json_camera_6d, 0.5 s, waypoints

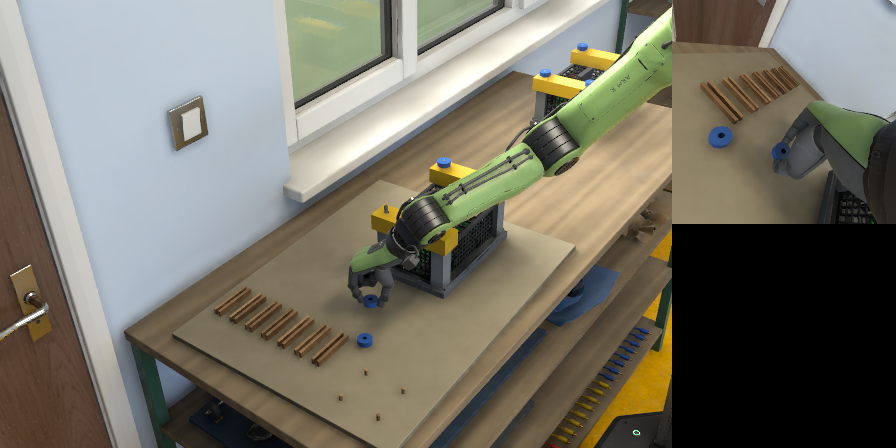R 68 147 1567, 6 83 56, -93 -16 33, 12, tips 15 28 124, 15 67 125, 7 44 65, -10 42 58. Base. Camera 1037, -6 -83 -55
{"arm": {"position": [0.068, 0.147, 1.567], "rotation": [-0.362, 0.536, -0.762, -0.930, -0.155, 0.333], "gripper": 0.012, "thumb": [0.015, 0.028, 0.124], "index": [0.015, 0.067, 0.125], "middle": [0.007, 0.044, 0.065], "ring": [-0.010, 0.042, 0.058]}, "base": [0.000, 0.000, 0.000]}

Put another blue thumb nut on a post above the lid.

{"arm": {"position": [0.067, 0.118, 1.548], "rotation": [-0.363, 0.537, -0.762, -0.930, -0.156, 0.333], "gripper": 0.000, "thumb": [0.016, 0.038, 0.121], "index": [0.016, 0.056, 0.122], "middle": [0.007, 0.045, 0.063], "ring": [-0.010, 0.043, 0.056]}, "base": [0.000, 0.000, 0.000]}
